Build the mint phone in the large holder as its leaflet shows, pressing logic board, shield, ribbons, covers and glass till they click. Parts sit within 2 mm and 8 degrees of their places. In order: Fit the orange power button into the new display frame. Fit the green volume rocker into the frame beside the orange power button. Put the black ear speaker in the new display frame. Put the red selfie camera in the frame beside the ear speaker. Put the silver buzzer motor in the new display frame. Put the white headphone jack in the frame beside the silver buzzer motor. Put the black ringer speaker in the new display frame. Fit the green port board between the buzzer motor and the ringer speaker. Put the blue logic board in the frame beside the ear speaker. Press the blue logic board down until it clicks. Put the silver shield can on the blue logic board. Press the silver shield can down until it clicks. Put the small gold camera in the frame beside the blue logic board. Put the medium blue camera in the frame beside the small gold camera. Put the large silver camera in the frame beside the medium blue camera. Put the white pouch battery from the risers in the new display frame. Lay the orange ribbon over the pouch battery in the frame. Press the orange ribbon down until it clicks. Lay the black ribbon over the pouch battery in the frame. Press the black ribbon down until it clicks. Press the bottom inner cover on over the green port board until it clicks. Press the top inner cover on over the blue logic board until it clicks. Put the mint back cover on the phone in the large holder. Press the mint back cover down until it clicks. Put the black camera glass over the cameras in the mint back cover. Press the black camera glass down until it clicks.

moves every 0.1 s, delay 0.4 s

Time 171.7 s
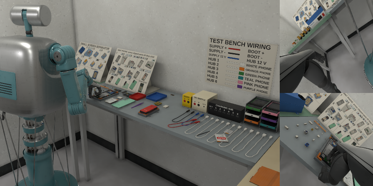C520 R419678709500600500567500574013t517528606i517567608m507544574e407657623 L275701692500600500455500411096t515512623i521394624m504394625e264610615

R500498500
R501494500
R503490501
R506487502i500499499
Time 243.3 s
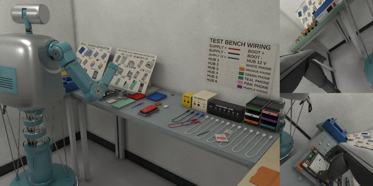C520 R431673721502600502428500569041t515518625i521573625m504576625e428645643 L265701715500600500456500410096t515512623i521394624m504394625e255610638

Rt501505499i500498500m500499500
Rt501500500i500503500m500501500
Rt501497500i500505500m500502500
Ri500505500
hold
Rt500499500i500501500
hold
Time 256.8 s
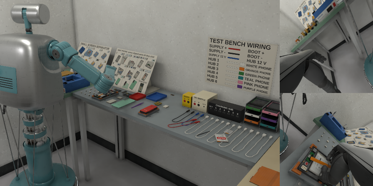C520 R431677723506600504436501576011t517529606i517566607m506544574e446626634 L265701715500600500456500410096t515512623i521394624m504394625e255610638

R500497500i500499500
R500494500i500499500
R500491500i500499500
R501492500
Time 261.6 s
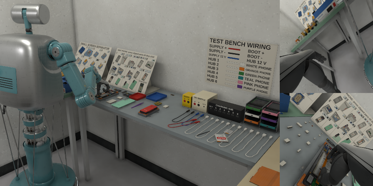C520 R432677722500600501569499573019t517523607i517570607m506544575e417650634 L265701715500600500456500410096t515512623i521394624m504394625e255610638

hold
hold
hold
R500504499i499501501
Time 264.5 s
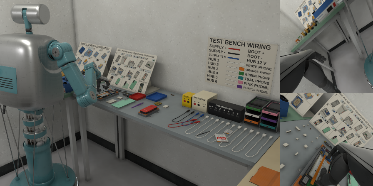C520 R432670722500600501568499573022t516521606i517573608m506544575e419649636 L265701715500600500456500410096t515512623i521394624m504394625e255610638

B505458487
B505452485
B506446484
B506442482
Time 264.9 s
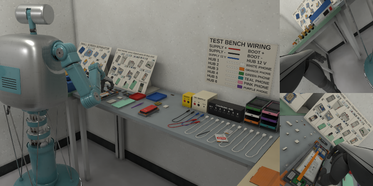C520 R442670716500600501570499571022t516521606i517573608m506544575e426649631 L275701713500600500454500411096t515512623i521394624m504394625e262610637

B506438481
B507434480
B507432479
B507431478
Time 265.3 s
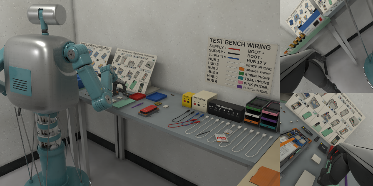C520 R465670703500600501573499568022t516521606i517573608m506544575e444649619 L299701707500600500450500414096t515512623i521394624m504394625e281610632

B507431478
B507432479
B506434480
B506436480
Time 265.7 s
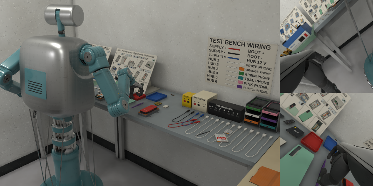C520 R495671683500600501577500563022t516521606i517573608m506544575e468649601 L329701698500600500444500417096t515512623i521394624m504394625e306610624

B506440481
B506445483
B505450485
B505456486
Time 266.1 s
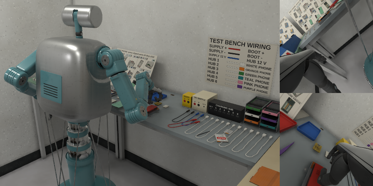C520 R523671661500600501581500558022t516521606i517573608m506544575e491649581 L359701686500600500439500421096t515512623i521394624m504394625e331610614

B504463488
B503471491
B502478493
B502486496
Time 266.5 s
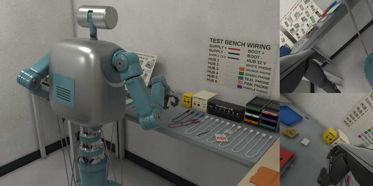C520 R545670642500600501584500554022t516521606i517573608m506544575e510649563 L382701675500600500435500424096t515512623i521394624m504394625e352610604

hold
hold
hold
hold
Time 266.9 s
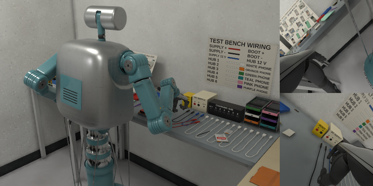C520 R556670631500600501586499552022t516521606i517573608m506544575e520649552 L394701670500600500433500426096t515512623i521394624m504394625e363610599

hold
hold
hold
R503500495500495500500t501504500i501495500
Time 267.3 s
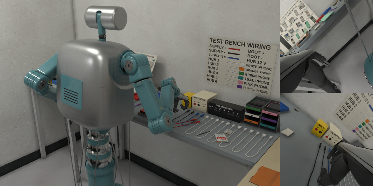C520 R556670631500600500586499552022t516521606i517573608m506544575e521649552 L394701670500600500433500426096t515512623i521394624m504394625e364610598

R507500489500489500500t501510500i501489500
R511501481500481500500t501511500i501489500
R515501475500474500500i500495500
R519501469500468501500t500500501i500499499
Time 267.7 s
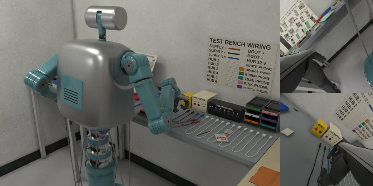C520 R556670631500600501585499552021t516521606i517572608m506544575e521649552 L394701670500600500433500426096t515512623i521394624m504394625e364610598

R521500466500464501500t500496499i501497498m500500498
R522499465500462500500t500497500i500498500m499500500e522441463
R522499465500463500500t500503500e519449476
R522500465500463501500t500504500m500500501e516463489
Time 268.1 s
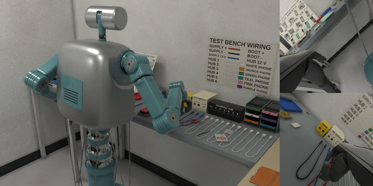C520 R561671624500600500569500572006t517532606i518562608m507544574e526640538 L394701669500600500433500426096t515512623i521394624m504394625e364610598

R522500465500463501500t500502500e514478499
R522499465500462500500t500501499i500497499m500500499
R521500467500463500500t500501500i500499500m500501500
R518502470500467501500t500501499i500498499m500501500
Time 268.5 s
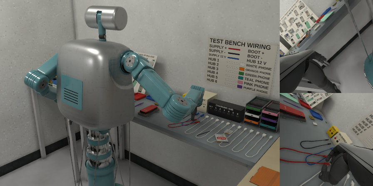C520 R571671607500600499516501599006t517531607i518561608m506543574e535617521 L394701669500600500433500426096t515512623i521394624m504394625e364610598

R515504474500472501500t500501500i500501500m500500501
R509506483499481500500
R505506491499490500500
R501505496499496500500
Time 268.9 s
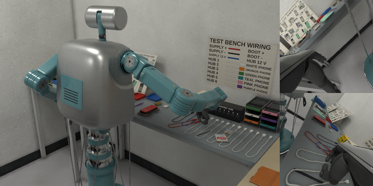C520 R581671593500600500464500593004t517533606i518560608m506544574e541610523 L394701669500600500433500426096t515512623i521394624m504394625e364610598

R500502499
hold
hold
Re498507501
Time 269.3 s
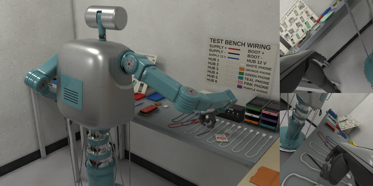C520 R584673586500600500443499582003t517534606i518560608m506544574e546609528 L394701669500600500433500426096t515512623i521394624m504394625e364610598

Re493522505
Re488533510
Re487536515
Re488535519
Re490533522
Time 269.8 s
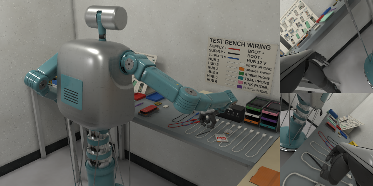C520 R584673586500600500442500582003t517534606i518560608m506543574e546611528 L394701669500600500433500426096t515512623i521394624m504394625e364610598

Re491530525
Re492528528
Re493525530
Re496516522
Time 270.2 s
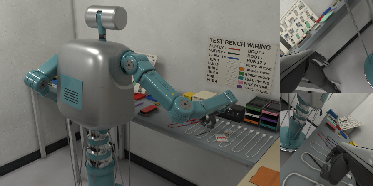C520 R584673586500600500442500582003t517534606i518560608m506543574e541625534 L394701669500600500433500426096t515512623i521394624m504394625e364610598

hold
hold
hold
hold
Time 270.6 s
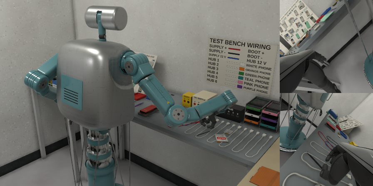C520 R584673586500600500443499582003t517534606i518560608m506543574e537637545 L394701669500600500433500426096t515512623i521394624m504394625e364610598

hold
hold
R500500500500505500500t500504500i500495500e497499495
R501500499500511500500e494498488
R501500499500519500500t500504500e489497479
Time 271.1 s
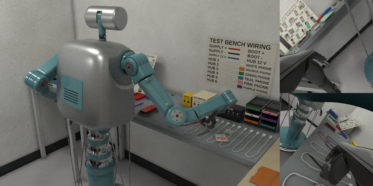C520 R584673586500600500442500582003t517534606i518560608m506543574e537638548 L394701669500600500433500426096t515512623i521394624m504394625e364610598

R501501499500526500500i500495500e484497474
R502500499501534499500
R502500499501540499500t500501500i500495500
R502500498500543500500t500503500i500497500
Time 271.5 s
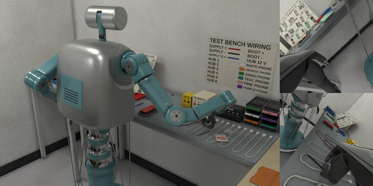C520 R584673586500600500452500588000t517537606i518557608m506543574e536638545 L394701669500600500433500426096t515512623i521394624m504394625e364610598

R503500498500543500500t500503500
R503500498500543500500t500504500
R502500499501542500500t500501499i500497498
R501501499500536499500t501501499i501497498m500500497e474516517
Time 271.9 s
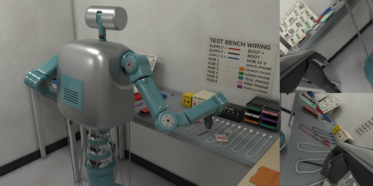C520 R585673586500600500502500600000t517538606i519552608m506543574e526640538 L394701669500600500433500426096t515512623i521394624m504394625e364610598

R501503499500528499500
R501504500500519500500t501502499m500500497
R500506500500510500500t500502499m500500497
R500504500500504500500
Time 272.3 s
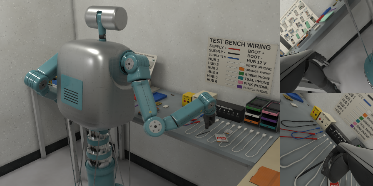C520 R586673585500600500560500580000t517540607i519552608m506543574e513647541 L394701669500600500433500426096t515512623i521394624m504394625e364610598

Rm500500498
hold
hold
Rm500500499
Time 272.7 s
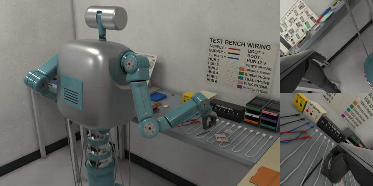C520 R586675585500600500577500563000t518540606i520551608m506543570e506652546 L395701669500600500433500426096t515512623i521394624m504394625e364610598

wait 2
R497507504
R494513507
R495514505
R498511502
R500507500t500501499
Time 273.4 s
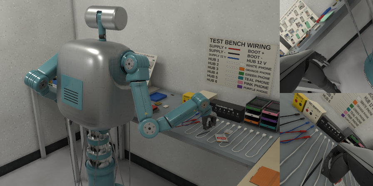C520 R587675585500600500578500563000t518540606i520551608m506543568e506652546 L394701669500600500433500426096t515512623i521394624m504394625e364610598

R500504500
R500502500
hold
hold
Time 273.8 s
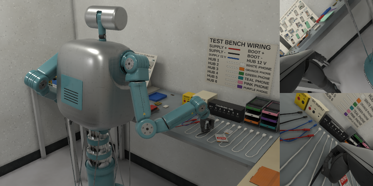C520 R585681586500600500577500563000t518540606i520551608m506543568e503653548 L394701669500600500433500426096t515512623i521394624m504394625e364610598

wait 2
R500501500
hold
R500502500
R500502500i500499499
R500502500
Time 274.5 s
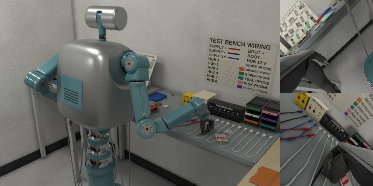C520 R585682586500600500577500563000t517539606i520551608m506543568e503653548 L394701669500600500433500426096t515512623i521394624m504394625e364610598

R500502500
R500500500t500503499i500497499
Rm500501498
hold
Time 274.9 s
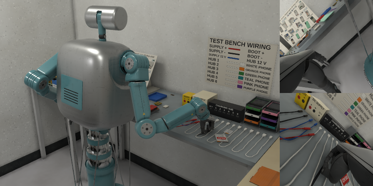C520 R585682586500600500577500563000t517539606i520551607m506543568e503653548 L394701669500600500433500426096t515512623i521394624m504394625e364610598

Rt501504498m500501498
Ri501497498m500500498
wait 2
R496500499t500502499i500498499
R493500497t500501499i500499499m500500501
R492500496m500500502
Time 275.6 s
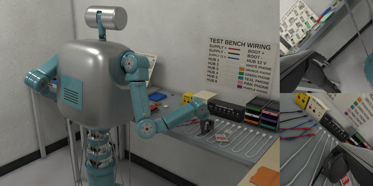C520 R585682586500600500577500563000t517540606i520551607m506544565e503653548 L394701669500600500433500426096t515512623i521394624m504394625e364610598

R493501496m500500503
R493501496
R493500496
R493500495
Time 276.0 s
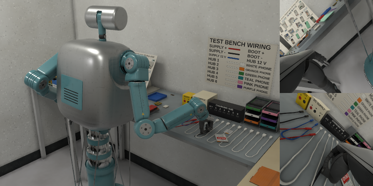C520 R583682586500600500578500563000t517540606i520551607m506544565e501653547 L394701669500600500433500426096t515512623i521394624m504394625e364610598

R493501495
R493501496
R493501496
R495500498
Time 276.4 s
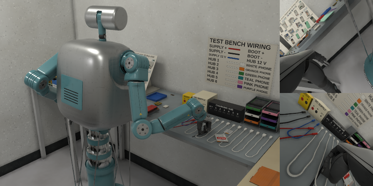C520 R580682584500600500577500563000t517540606i520551607m506544568e498653546 L394701669500600500433500426096t515512623i521394624m504394625e364610598

Ri500499500
R500501500
Rt500503499i500497499
R500499500m500500499
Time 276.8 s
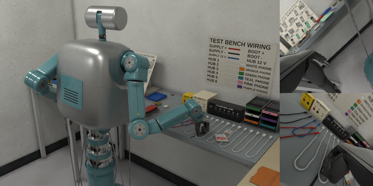C520 R577682582500600500578500563000t517540606i520551607m506544568e495652545 L394701669500600500433500426096t515512623i521394624m504394625e364610598

R500493500t501501499i500500499m500500501
R500485500500499500500t500497500i499505500m500499504
R498480499500490500500t501494501i499509501
R496480498500481500500t500495501i499508501m500500502
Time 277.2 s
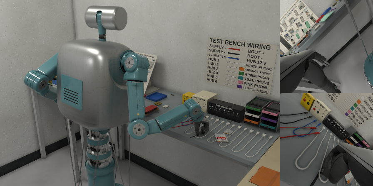C520 R577682582500600500577500563000t517540606i519551607m506544568e494652544 L394701669500600500433500426096t515512623i521394624m504394625e364610598

R494487497500472500500m500500502e518487478
R493495497500467500500m500500502e519486480
R492499496500465501500t500499500e521485481
R492499496500464501500m500500502e523484484
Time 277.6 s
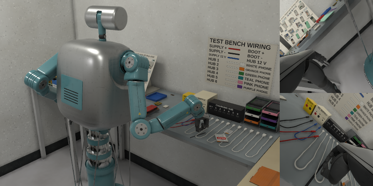C520 R576676582500600500571500570000t518536606i519557608m506543571e497651542 L394701670500600500433500426096t515512623i521394624m504394625e364610598

R492500497500464500500
R492500497500464500500
R492500496500464501500
R493500496500465501500
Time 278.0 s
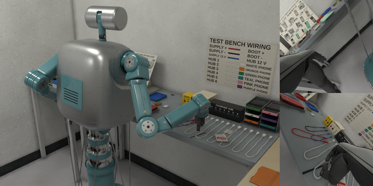C520 R573673580500600500530500595003t518534606i518560608m507543573e504645533 L394701669500600500433500426096t515512623i521394624m504394625e364610598

R494502497500468500500
R494503498500473500500
R496505498500482500500e514488495
R498506499500490500500e509489494
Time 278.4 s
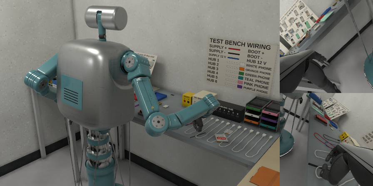C520 R570673579500600500477500597003t518534606i518560608m507543574e515638528 L394701669500600500433500426096t515512623i521394624m504394625e364610598

R499504499500495500500e505493496
hold
hold
hold
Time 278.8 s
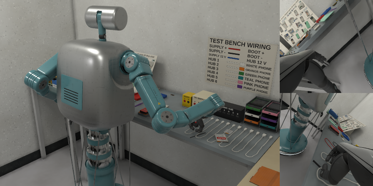C520 R568675578500600500446500584003t518534606i518560608m507543574e523633526 L395701670500600500433500426096t515512623i521394624m504394625e364610598

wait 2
R496507498
R492514495
R494515496
R498511498
R500507500
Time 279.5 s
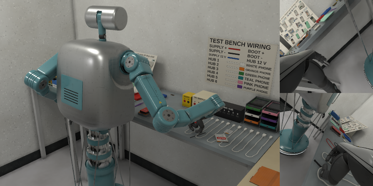C520 R568675578500600500444500583003t518534606i518560608m507543574e524631525 L394701669500600500433500426096t515512623i521394624m504394625e364610598

R500505500
hold
hold
hold
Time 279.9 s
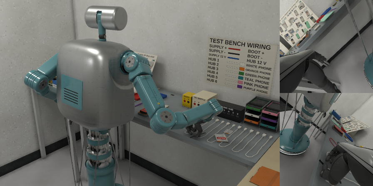C520 R565681577500600500444500583003t518534606i518560608m507543574e521633525 L394701669500600500433500426096t515512623i521394624m504394625e364610598

hold
R500501500
hold
R500502500
hold
R500500500
hold
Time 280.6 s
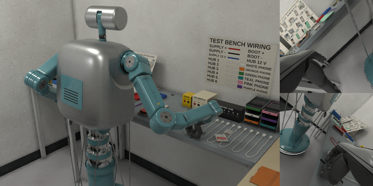C520 R565682577500600500444500583003t518534606i518560608m507543574e521633525 L394701669500600500433500426096t515512623i521394624m504394625e364610598

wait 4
Ri500499500
Rt500505500i500495500
hold
Ri501495500
Ri501495500
Ri501495500
Rt500501500
Rt500499499i500498499
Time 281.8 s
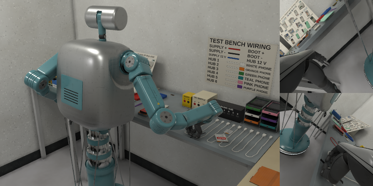C520 R565682577500600500444500583000t518537606i518557608m507543574e521633525 L394701669500600500433500426096t515512623i521394624m504394625e364610598

Rt500501498i500497498m500500497
hold
R500501500t501504498i501496498m500500497
Rm500500497
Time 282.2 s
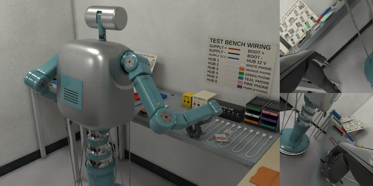C520 R565682577500600500444500583000t518538607i519552608m507543574e521633525 L394701669500600500433500426096t515512623i521394624m504394625e364610598

Rm500500497
Rm500500497
hold
R500500500m500500497
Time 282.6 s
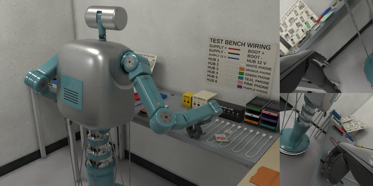C520 R565682577500600500444500583000t518537606i519551608m507543571e521633525 L394701669500600500433500426096t515512623i521394624m504394625e364610598

hold
hold
R499500501499497500500m500501498
R499500501499492500500
R499499501500489500500
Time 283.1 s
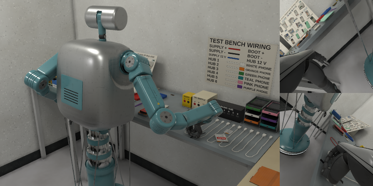C520 R565682577500600500444500583000t518538606i520551608m507543567e521633525 L394701669500600500433500426096t515512623i521394624m504394625e364610598

R499499501500488500500
R498500501500487500500
R498500501500487501500
R499499501500491500500
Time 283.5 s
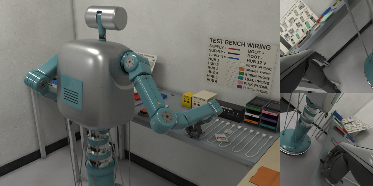C520 R565682577500600499440501580000t518538606i520551608m507544564e522632526 L394701669500600500433500426096t515512623i521394624m504394625e364610598

R500498500500496500500e505494498
R500497500e504492495
R500495500e504491494
R500491500e503492495
